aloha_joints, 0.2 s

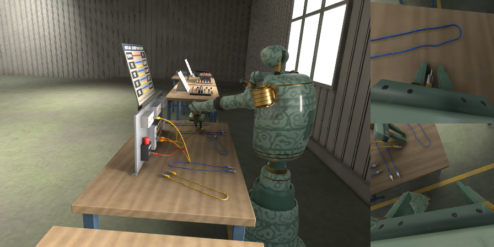R joints 8 99 5 138 111 -78 50, 387 -324 1068, 38 15 -91, 38 -93 0, 110. L joints 78 -15 -78 14 116 -62 -41, 632 -100 876, 16 -56 -81, -96 -28 0, 27. Torso joints 333. Base. Camera -351 1580 1429, 53 -81 -27, -83 -56 4
[1.365, -0.269, -1.357, 0.242, 2.026, -1.089, -0.710, 0.24, 0.142, 1.736, 0.091, 2.404, 1.943, -1.354, 0.878, 1.00, 0.333, 0.000, 0.000, 0.000]

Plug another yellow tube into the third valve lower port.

[1.363, -0.230, -1.372, 0.316, 2.013, -1.084, -0.668, 0.24, 0.138, 1.738, 0.095, 2.404, 1.943, -1.351, 0.879, 1.00, 0.333, 0.000, 0.000, 0.000]
